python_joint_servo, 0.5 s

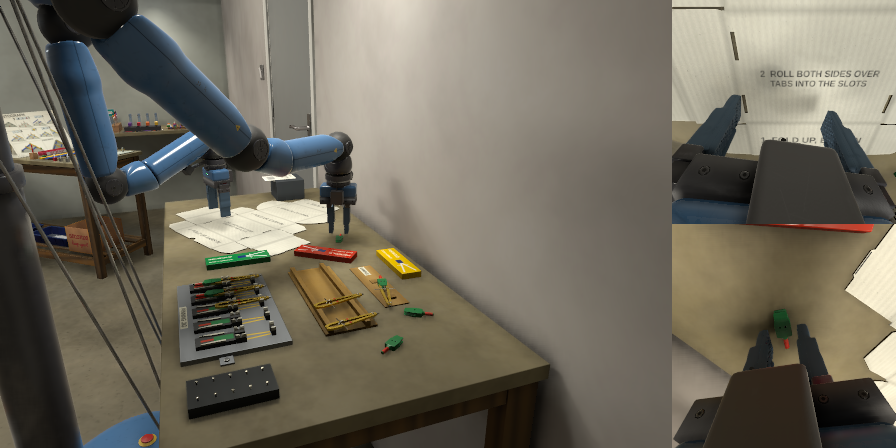R joints -20 40 49 0 -90 150, 626 -21 34, 0 0 -100, -76 65 0, 31. L joints 13 -2 116 0 -114 -13, 400 287 57, 0 0 -100, 0 -100 0, 94. Torso joints 686. Base. Camera -37 -1020 441, 52 80 -31, 83 -55 -2
right.servo_j([-0.343, 0.702, 0.863, 0.001, -1.567, 2.624])
right.gripper.move(0.031)
left.servo_j([0.218, -0.041, 2.029, 0.000, -1.988, -0.218])
left.gripper.move(0.094)
torso.move(0.686)
base.move(0.000, 0.000, 0.000)

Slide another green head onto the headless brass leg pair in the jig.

right.servo_j([-0.341, 0.709, 0.800, 0.001, -1.509, 2.621])
